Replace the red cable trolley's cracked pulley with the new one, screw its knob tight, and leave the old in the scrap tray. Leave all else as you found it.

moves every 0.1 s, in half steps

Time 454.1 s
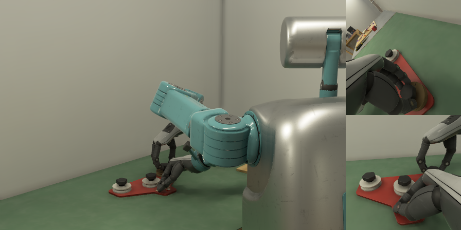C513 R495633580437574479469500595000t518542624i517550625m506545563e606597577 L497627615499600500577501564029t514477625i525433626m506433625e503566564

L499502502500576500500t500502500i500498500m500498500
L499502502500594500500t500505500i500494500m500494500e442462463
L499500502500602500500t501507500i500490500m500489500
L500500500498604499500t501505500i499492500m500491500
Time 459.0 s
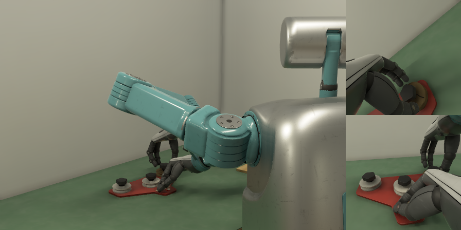C513 R495633580436574479469500595000t518542624i517550625m506545563e606597577 L497627615499600500574501433044t515483624i524424625m506423625e475556541

L498502499500608497500t500494500i500505500m500504500e446508428
L497500500500598497500t500495500i500505500
L497500500500590497500m500504500
L497502503500580497500t500496500i500505500m500504500
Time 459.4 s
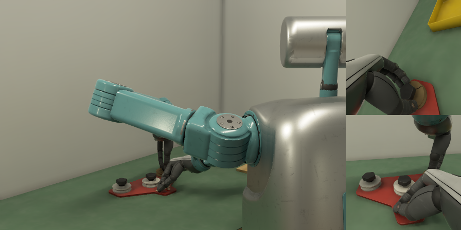C513 R495633580436574479469500595000t518542624i517550625m506545563e606597577 L497627615499600500509500400036t515479624i524429625m506427625e466558529

L496500505501568498500m500504500
L496500505503542500500t500497500i500504500m500504500
Lt500497500i500505500m500504500
Lt500501500i500499500m500504500
